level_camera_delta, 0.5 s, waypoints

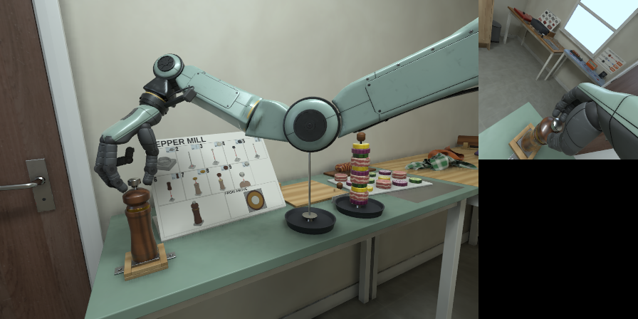R -236 125 485, 0 100 0, -77 0 -63, 34, tips 20 30 149, 31 83 150, 8 83 150, -13 49 80. Base. Camera 325, -1 19 98, 100 6 0

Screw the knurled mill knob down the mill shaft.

R500499500499468499501t500500500i500500500m500500500r500500500 B500500500
